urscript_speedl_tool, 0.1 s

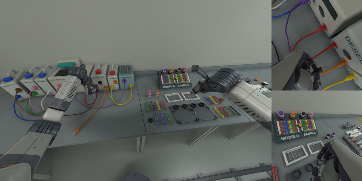R 341 386 397, -22 96 19, 67 1 74, 13, tips 17 27 106, 17 67 108, 6 44 74, -10 40 66, -21 39 59. L -286 488 520, 65 70 30, 72 -69 6, 0, tips 17 -38 105, 18 -58 107, 6 -45 63, -10 -43 56, -22 -41 51. Base. Head 0 43. Camera 582, 0 68 73, 100 0 0

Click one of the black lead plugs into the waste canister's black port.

speedl(in_tool([0.000, 0.000, 0.000, 0.00, 0.00, 0.00]), a=5) # right
rq_move(218) # right
set_thumb([0.000, 0.000, 0.000]) # right
set_index([0.000, 0.000, 0.000]) # right
set_middle([0.000, 0.000, 0.000]) # right
set_ring([0.000, 0.000, 0.000]) # right
set_little([0.000, 0.000, 0.000]) # right
speedl(in_tool([0.012, -0.003, 0.003, -0.03, 0.05, -0.07]), a=5) # left
rq_move(255) # left
set_thumb([0.000, 0.000, 0.000]) # left
set_index([0.000, 0.000, 0.000]) # left
set_middle([0.000, 0.000, 0.000]) # left
set_ring([0.000, 0.000, 0.000]) # left
set_little([0.000, 0.000, 0.000]) # left
set_base([0.000, 0.000, 0.00])
set_head([0.00, 0.00])
